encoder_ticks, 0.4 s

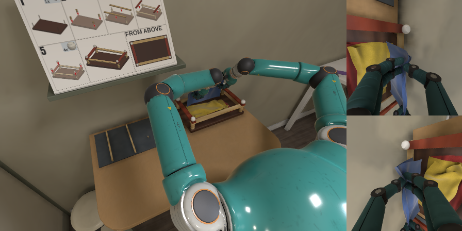R joints 109 73 -71 103 -116 68 59, 669 -216 155, 65 2 -76, -76 -5 -65, 0, tips 0 -5 147, 12 6 148, -12 6 148. L joints 134 31 -95 81 -110 71 88, 658 -51 148, 65 3 -76, 76 4 65, 0, tips 0 5 143, 12 -8 145, -12 -9 145. Torso joints 379. Base. Camera -29 322 719, 68 -24 -69, -36 -93 -3
3291,2874,1239,3218,731,2827,2715,0,0,-5,147,12,6,148,-12,6,148,3568,2405,967,2966,796,2858,3049,0,0,5,143,12,-8,145,-12,-9,145,379,0,0,2048

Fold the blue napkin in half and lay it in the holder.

3288,2872,1238,3213,720,2821,2714,0,0,12,138,12,-9,141,-12,-7,142,3566,2401,963,2962,783,2853,3052,0,0,-2,140,12,-2,143,-12,-2,143,379,0,0,2048
